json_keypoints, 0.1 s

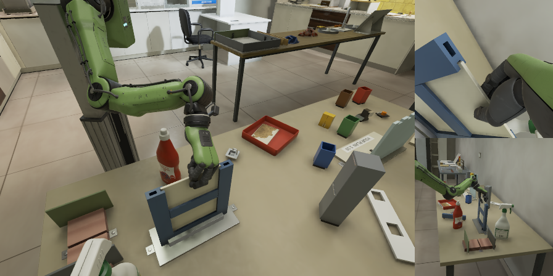R 477 -601 1116, -36 -25 -90, 60 -80 -2, 3, tips 15 36 124, 24 55 126, 7 53 125, -10 42 58. Base. Camera 527 -920 1517, -4 78 -63, 100 7 1
{"arm": {"points": [519.9, -571.9, 1224.3, 469.7, -592.1, 1116.6, 483.4, -610.5, 1116.2], "thumb": [15.1, 35.6, 124.4], "index": [24.0, 54.6, 125.6], "middle": [7.0, 52.6, 125.1], "ring": [-9.9, 42.1, 58.3]}, "base": [0.0, 0.0, 0.000]}

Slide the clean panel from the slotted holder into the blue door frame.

{"arm": {"points": [520.6, -571.2, 1222.1, 471.3, -593.1, 1114.4, 483.3, -609.1, 1114.0], "thumb": [14.8, 41.9, 122.6], "index": [23.5, 52.9, 124.8], "middle": [5.8, 47.0, 122.6], "ring": [-9.9, 41.2, 57.9]}}
